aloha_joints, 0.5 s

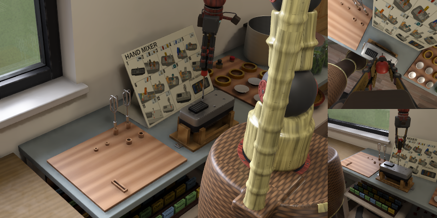R joints 36 14 33 89 1 43 -65, 490 -334 295, 1 0 -100, 48 -88 0, 30. Torso joints 377. Base. Camera -334 888 1038, 53 -64 -55, -75 -66 5
[0.634, 0.249, 0.584, 1.546, 0.011, 0.757, -1.142, 0.23, 0.377, 0.000, 0.000, 0.000]

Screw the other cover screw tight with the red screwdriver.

[0.631, 0.246, 0.587, 1.554, 0.005, 0.746, 0.022, 0.01, 0.377, 0.000, 0.000, 0.000]
